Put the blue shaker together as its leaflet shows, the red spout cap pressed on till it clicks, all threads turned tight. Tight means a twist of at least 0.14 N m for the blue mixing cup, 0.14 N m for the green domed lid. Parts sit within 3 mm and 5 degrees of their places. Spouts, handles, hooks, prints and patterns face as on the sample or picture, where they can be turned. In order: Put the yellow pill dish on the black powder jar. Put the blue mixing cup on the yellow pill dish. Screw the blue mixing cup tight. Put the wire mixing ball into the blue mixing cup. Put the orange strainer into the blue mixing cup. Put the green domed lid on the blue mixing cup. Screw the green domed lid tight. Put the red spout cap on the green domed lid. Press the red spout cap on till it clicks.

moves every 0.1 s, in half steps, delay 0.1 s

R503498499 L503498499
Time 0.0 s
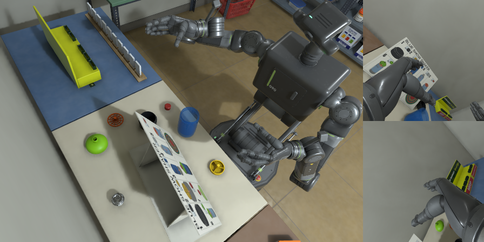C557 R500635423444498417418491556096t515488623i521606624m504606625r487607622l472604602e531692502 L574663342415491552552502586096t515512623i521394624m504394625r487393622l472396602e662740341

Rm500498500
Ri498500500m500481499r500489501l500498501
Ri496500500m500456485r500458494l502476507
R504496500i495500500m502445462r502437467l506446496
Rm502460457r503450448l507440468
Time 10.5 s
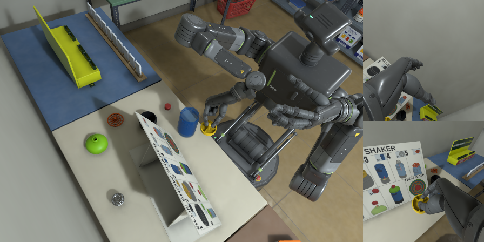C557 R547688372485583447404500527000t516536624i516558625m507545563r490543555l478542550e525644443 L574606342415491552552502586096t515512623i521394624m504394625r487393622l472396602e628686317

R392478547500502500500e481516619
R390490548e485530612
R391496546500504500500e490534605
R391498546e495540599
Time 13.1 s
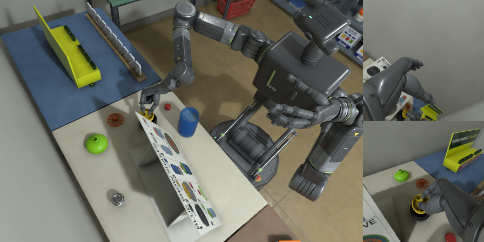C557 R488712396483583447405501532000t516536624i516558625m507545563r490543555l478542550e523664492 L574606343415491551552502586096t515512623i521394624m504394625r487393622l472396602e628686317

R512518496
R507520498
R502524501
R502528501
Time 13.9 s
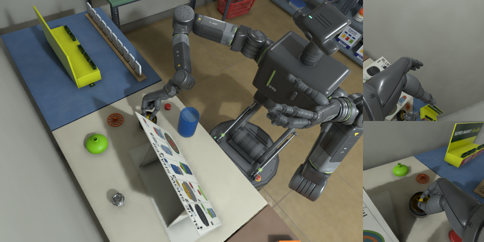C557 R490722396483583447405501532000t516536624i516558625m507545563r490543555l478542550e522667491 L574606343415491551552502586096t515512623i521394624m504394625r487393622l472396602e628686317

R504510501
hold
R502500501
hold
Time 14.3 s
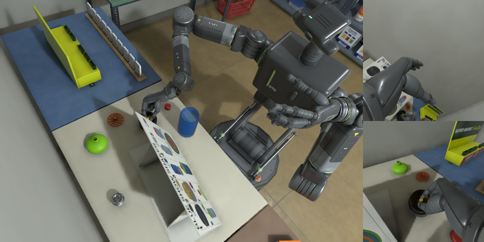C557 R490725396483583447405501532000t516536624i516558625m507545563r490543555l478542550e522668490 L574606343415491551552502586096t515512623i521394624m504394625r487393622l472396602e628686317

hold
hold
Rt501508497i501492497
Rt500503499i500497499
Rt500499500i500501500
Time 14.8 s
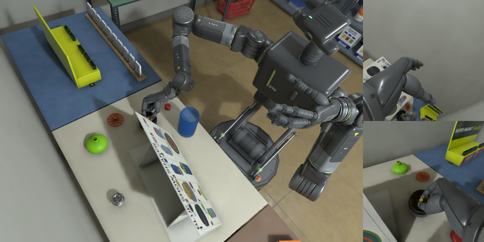C557 R490725396483583447405501532000t516536624i516558625m507545563r490543555l478542550e522668490 L574606343415491551552502586096t515512623i521394624m504394625r487393622l472396602e628686317

Rt500499500i500501500
Rt500498500i500502500
Rt500498500i500502500
Ri500502500
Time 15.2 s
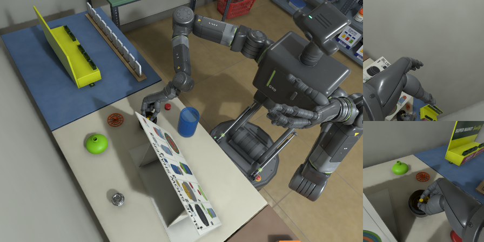C557 R490725396483583447405501532004t515534624i516560625m507545563r490543555l478542550e522668490 L574606343415491551552502586096t515512623i521394624m504394625r487393622l472396602e628686317

Rt500498500i500501500m500500502r500499502l500499501
R504496500m500499507r500498506l501498505
R504490500m500500506r500498504l500499504
R503480499m500500503r500498506l501499505
R502468501m500499504r500499505l501499504
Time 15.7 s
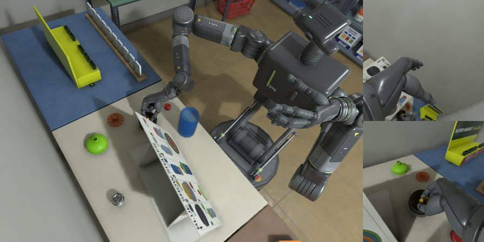C557 R490725396483583447405501532006t515532624i516562625m507544568r490541560l478540554e522668490 L574606343415491551552502586096t515512623i521394624m504394625r487393622l472396602e628686317

R502458501e502482505
R502452501m500499504r500500502l500499502e502480505
R502454501r500500502l500500502e502482501
R503466499m500501502
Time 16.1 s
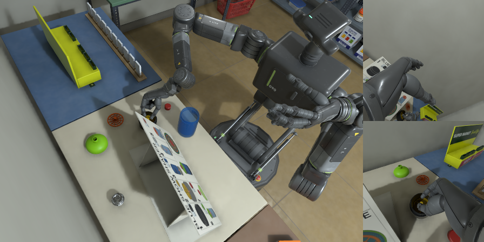C557 R490718396483583447405501532006t515532624i516562625m507543572r490540565l479539558e522665491 L574606343415491552552502586096t515512623i521394624m504394625r487393622l472396602e628686317

R503476499
hold
hold
R502496501
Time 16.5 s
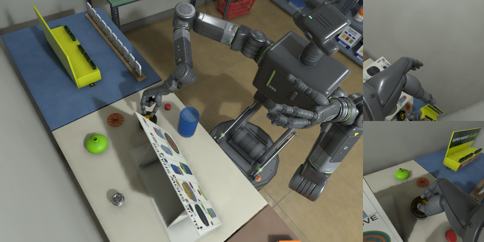C557 R490713396483583447405501532006t515532624i516562625m507544574r490540566l479539560e523664491 L574606343415491551552502586096t515512623i521394624m504394625r487393622l472396602e628686317

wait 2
Rt500498501i499503501m499500501
Rt499489502i500513503m499501510
Rt499475502i501527502m498512532
Rt500464499i504533499m498541547
Rt501468496i507529496m500554538
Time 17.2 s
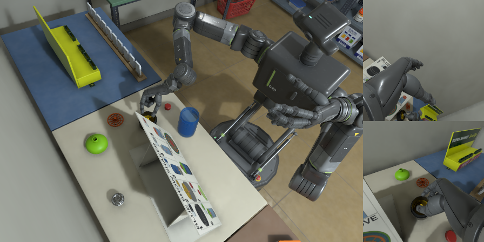C557 R490713396483583447405501532036t514514627i516582628m505549598r490540566l479539560e523664492 L574606343415491551552502586096t515512623i521394624m504394625r487393622l472396602e628686317

Rt501480496m502548516
Ri504508498m502527502
Rm501511499
hold
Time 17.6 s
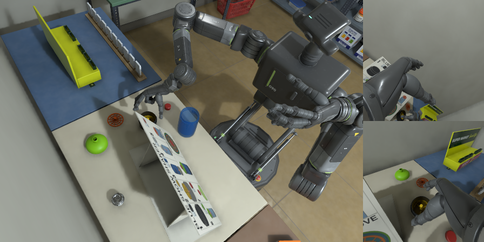C557 R490713396483583447405501532096t515488623i523606624m506605626r490540566l479539560e523664492 L574606343415491551552502586096t515512623i521394624m504394625r487393622l472396602e628686317

R503494499500498500500t500501501i501498501m500499500
R503472499504490500500
R503444499511478498500
R509416499519462496500
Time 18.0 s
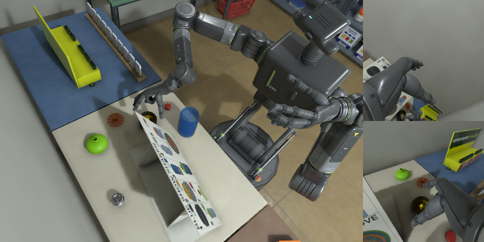C557 R490712396484584448405501530096t515488623i524605625m506605626r490540566l479539560e523664492 L574606343415491551552502586096t515512623i521394624m504394625r487393622l472396602e628686317

R519402494525450497500
R540404490530442499500e507460505 Le500504500
R559422486532438501500e506462496
R577446484532436506500e502466488
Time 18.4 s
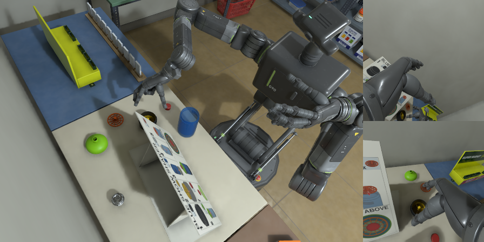C557 R493696396499591458400500502096t515489623i524604625m506605626r490540566l479539560e524658494 L574606343415491552552502586096t515512623i521394624m504394625r487393622l472396602e628686317

R587464484531436508500e500472483
R594480482532436512500
R599490482529438513500
R605498482526438516500
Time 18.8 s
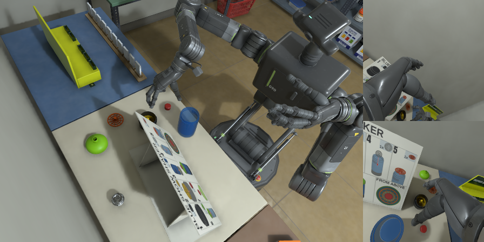C557 R508689393508598479407500462096t515489623i524604625m506605626r490540566l479539560e525652492 L574606343415491551552502586096t515512623i521394624m504394625r487393622l472396602e628686317

R609504483523442517500
R593512486518454513500
R568520489513470511500e495486473
R539518493507484505500e497492486
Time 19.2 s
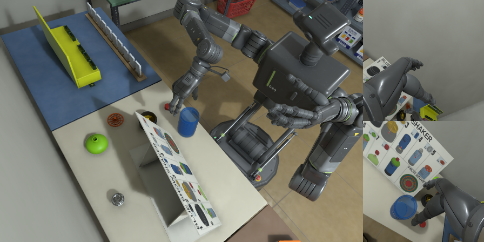C557 R527690391502600497428499431096t515489623i524604625m506605626r490540566l479539560e524649486 L574606343415491551552502586096t515512623i521394624m504394625r487393622l472396602e628686317

hold
hold
hold
hold
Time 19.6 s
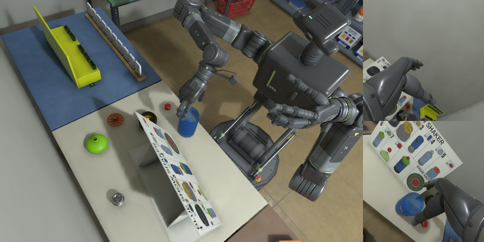C557 R532693390500600500433500426096t515489623i524604625m506605626r490540566l479539560e523648484 L574606343415491552552502586096t515512623i521394624m504394625r487393622l472396602e628686317

R505522498
R510546497498502499500
R511562498
R509554499t500503501i500497501m500498500
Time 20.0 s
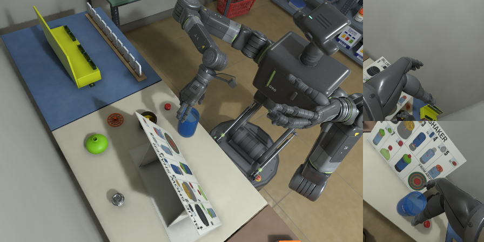C557 R533698390500600500432500426096t515489623i524604625m506605626r490540566l479539560e523649483 L574606342415491551552502586096t515512623i521394624m504394625r487393622l472396602e628686317

R504542500t500505502
R504530500t500516503i499493502m500493500r500500498l500500498
R502516501t500502501i499500500m500499500r500500499l501500500
R502506501t500509501i500496501m500495500r500500499l500500499
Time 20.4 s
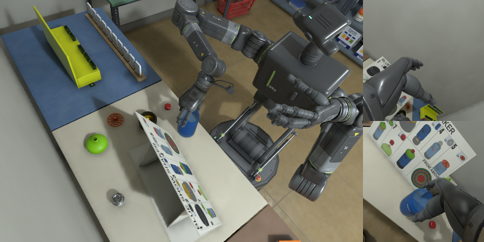C557 R533706389500600499432500427085t515499626i524599626m506600626r490540565l478539559e522653483 L574606343415491551552502586096t515512623i521394624m504394625r487393622l472396602e628686317

Rt500493499i500502499m500502500r500500501l500500501
Rt500497499m500498500
Rt500498499i500499499m500496500
Rt500501499i500497499
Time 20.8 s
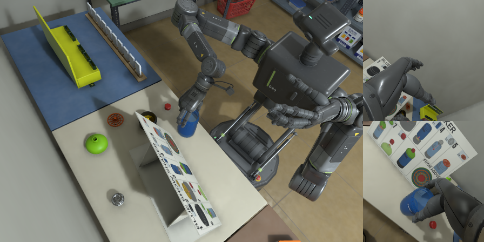C557 R533707390500600499432500427088t515496625i523600626m506598626r490540566l478539560e521654483 L574606343415491551552502586096t515512623i521394624m504394625r487393622l472396602e628686317

Ri500496500m500496500
Rt500501499i500496500m500495500
Rt500504500i500495500
Rt500505500m500495500
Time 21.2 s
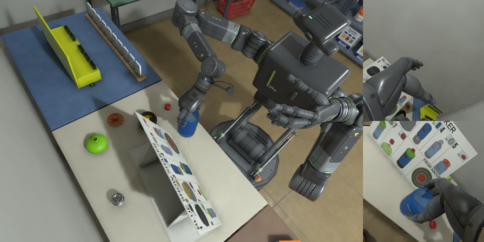C557 R533707390500600499432500427081t515498624i523594626m506593626r490540566l478539560e521654483 L574606342415491551552502586096t515512623i521394624m504394625r487393622l472396602e628686317

Rt499500500i500495500m501500500
Ri500495500
Rt500502500i500499500
Rt501517501i500495500m500493499r500500499l501500499
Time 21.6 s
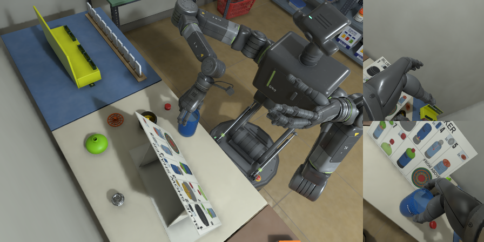C557 R533707390500600499432500427078t515497624i523590625m507592626r490540566l478539560e521654483 L574606342415491551552502586096t515512623i521394624m504394625r487393622l472396602e628686317

Rt502531499i499489500m499487498r500500497l501500497
Rt502538497i499482500m499482498
Rr500500497l501500497
Rt502537495i499481499m500481497r500500497l501500498
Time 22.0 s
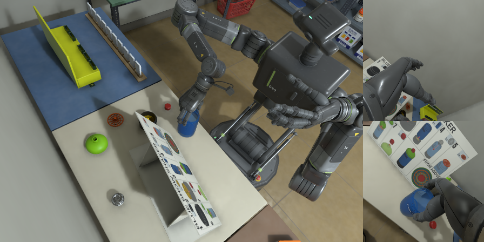C557 R533707390500600499432500427073t515502625i524590625m506591625r490540563l479539557e521654483 L574606343415491551552502586096t515512623i521394624m504394625r487393622l472396602e628686317

Rl500500498
Rr500500497l500500498
hold
Rt500519500i499491500m500490499r500500499
Rt500500501i500500501m500500501r500500501l500500501
Rt500499500i500501500m500501500
Rt500499500i500502500m500502500r500500501
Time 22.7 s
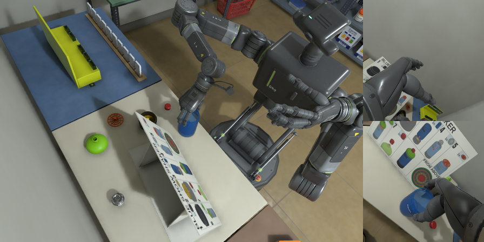C557 R533707390500600499432500427077t515500625i524591626m506592626r490540560l479539554e521654483 L574606343415491551552502586096t515512623i521394624m504394625r487393622l472396602e628686317

Rt500499500i500502500m500502500
Rt500498500i500503500m500503500
Rt500493500i500509500m500508500r500500502l500500502
Rt500491499i500510500m500510500r500501503
Rr500501503l501499502
Ri500503499r500500502l500500502
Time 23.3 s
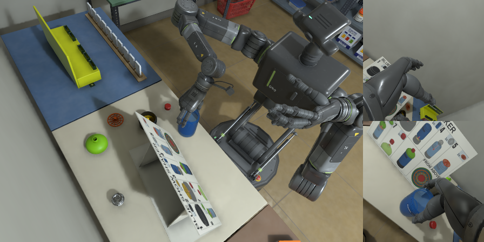C557 R533707390500600499432500427094t515492624i524601625m506601626r491540562l479539556e521654483 L574606342415491551552502586096t515512623i521394624m504394625r487393622l472396602e628686317

Rr499500502l500500502
Ri500501500
R502494501r500500501l500500501
R502486501r500500501
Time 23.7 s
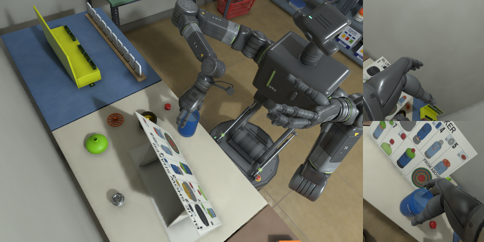C557 R533707390500600499432500427096t515489623i524604625m506604626r490540565l478539559e521654483 L574606342415491551552502586096t515512623i521394624m504394625r487393622l472396602e628686317

R502470501e502484501
R504454501e506476500 Le501502503
R504444500e507474498
R504444500e506476500
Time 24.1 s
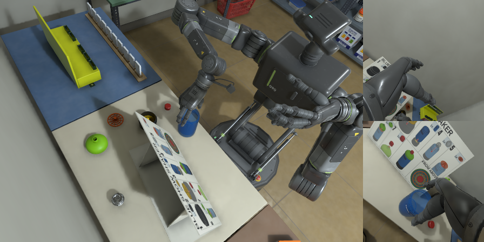C557 R533701390500600499432500427096t515489623i524604625m506604626r490540566l478539559e522650483 L574606343415491552552502586096t515512623i521394624m504394625r487393622l472396602e628686317

R501452498
R500466500
R502482501
R504490501
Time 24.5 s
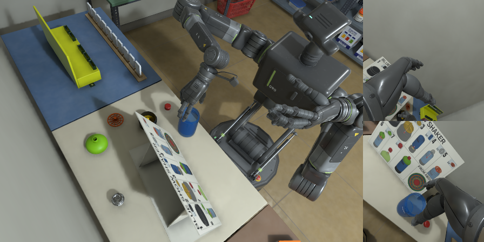C557 R533694389500600499432500427096t515489623i524604625m506604626r490540566l478539559e523648483 L574606342415491551552502586096t515512623i521394624m504394625r487393622l472396602e628686317

hold
hold
R502498501
hold
hold
R502500501
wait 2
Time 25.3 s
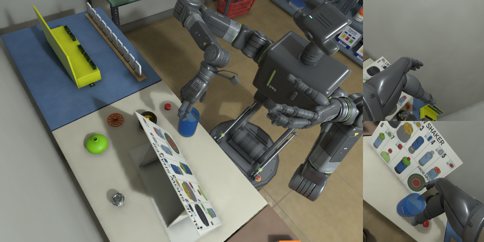C557 R533693390500600499432500427096t515489623i524604625m506604626r490540566l478539559e523648483 L574606343415491551552502586096t515512623i521394624m504394625r487393622l472396602e628686317

R502498501
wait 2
R501522503
R499546504502500501500
R499560504
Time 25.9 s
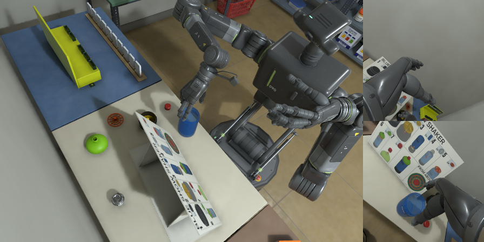C557 R533695390500600500432500427096t515489623i524604625m506604626r490540566l478539559e523648483 L574606342415491551552502586096t515512623i521394624m504394625r487393622l472396602e628686317

R499554502t500502501i500497501m500498500
R502542501t500503501i500498501m500499500
R502530501t500515503i499493502m500493500r500500498l501500499
Rt500504501i499500500m500499500r501500500l501500500
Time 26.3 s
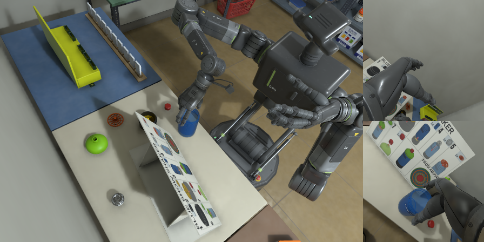C557 R532705390500600500432500427095t515492624i524601626m506603626r490540566l478539559e522653483 L574606342415491551552502586096t515512623i521394624m504394625r487393622l472396602e628686317

R502504501t500513502i500496501m500494500r500500498l500500499
Rt500493499i501503499m500502500r500500501l500500501
Rt500494499i500500499m500496500
Ri500505499m500496500
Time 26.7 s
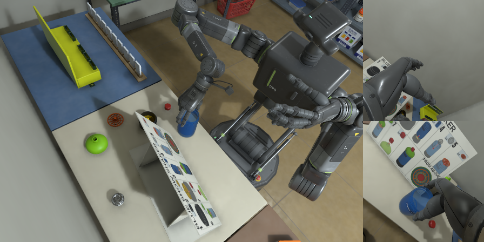C557 R532707390500600500432500427087t515497625i524600626m506599626r490540565l479539559e522654483 L574606343415491551552502586096t515512623i521394624m504394625r487393622l472396602e628686317

hold
Rt500499500m500496500
Rm500496500
Rm500496500
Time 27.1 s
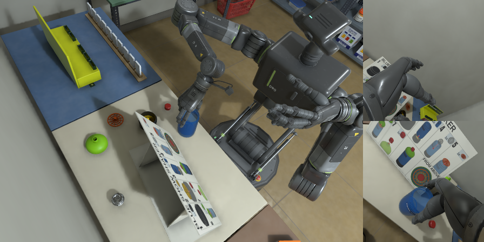C557 R532707390500600500432500427091t515492624i524604625m506593626r490540566l479539560e522654483 L574606342415491551552502586096t515512623i521394624m504394625r487393622l472396602e628686317

Rm500495500
Rm500495500
Rm500495500
Rt500508502i500495502m500498500
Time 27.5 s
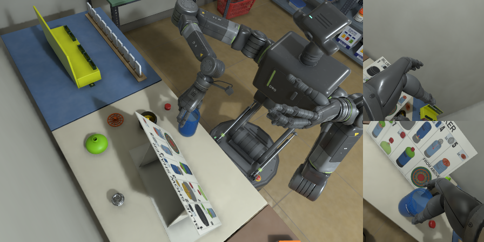C557 R532707390500600500432500427090t515492624i524604625m506589626r490540566l479539560e522654483 L574606342415491551552502586096t515512623i521394624m504394625r487393622l472396602e628686317

Rt500523504i499488503m500492499r500500497l500500498
Rt501536502i499482503m500486497l501500497
Rt500534501i499484502m500481496r500500497
Rm500476495r500500497l501501497
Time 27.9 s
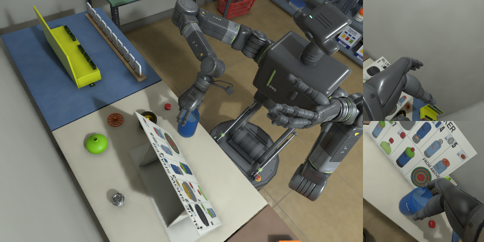C557 R532707390500600500432500427076t516502626i523594627m506591626r490540563l479539557e522654483 L574606343415491551552502586096t515512623i521394624m504394625r487393622l472396602e628686317

Rt499527500r500500497
Rr500500497l500500498
Rr500500497l500500498
Rt500521501i499493501m500483498
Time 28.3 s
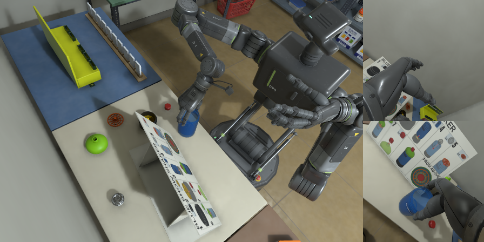C557 R532707390500600500432500427075t516501626i523593627m506591625r490540559l479540554e522654483 L574606342415491551552502586096t515512623i521394624m504394625r487393622l472396602e628686317

Rt500507501i500498501m500494500r500500501l500501500
Rt500499500i500501500m500501500l500500501
Rm500501500
Rt501500500i500499500m500502500
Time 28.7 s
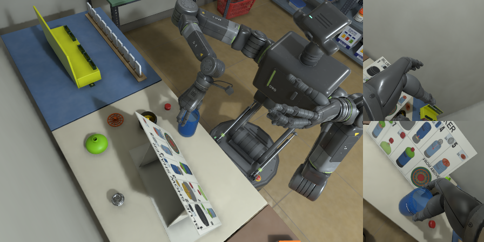C557 R532707390500600500432500427081t515497626i524595627m506591626r490540560l479540554e522654483 L574606343415491551552502586096t515512623i521394624m504394625r487393622l472396602e628686317

Rt500501501i500501500m500503500l501500501
Rt500499500i500505499m500506500r500500501
Rt500497499i500509498m500511500r500500502l500500502
Rt500495499i500510497r500501503l500499502
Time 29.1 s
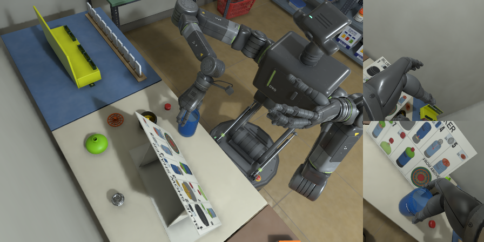C557 R532707390500600500432500427088t515494625i524598627m506596626r491540561l479540555e522654483 L574606343415491551552502586096t515512623i521394624m504394625r487393622l472396602e628686317

R503500499t500494498i500507498r499501503l500499503
R503496499t500497499i500503499r500500502l500500502
R504490501t499500500i500499500r500500502l500500502
R502478501t500501501
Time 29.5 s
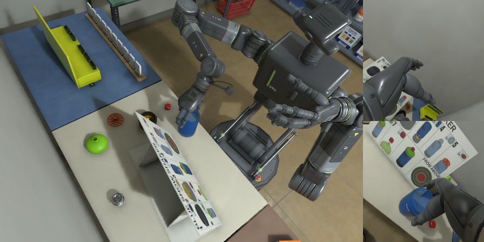C557 R532707390500600500432500427096t515489623i524605625m506604626r490541564l478539558e522654483 L574606342415491551552502586096t515512623i521394624m504394625r487393622l472396602e628686317

R502462501r500500501e507480505
R503448499
R503444499
R503446499
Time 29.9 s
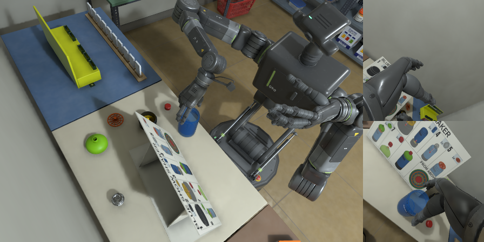C557 R532700390500600500432500427096t515489623i524604625m506604626r490541565l478539559e522651484 L574606342415491551552502586096t515512623i521394624m504394625r487393622l472396602e627686317

R502458501
R502472501
hold
hold
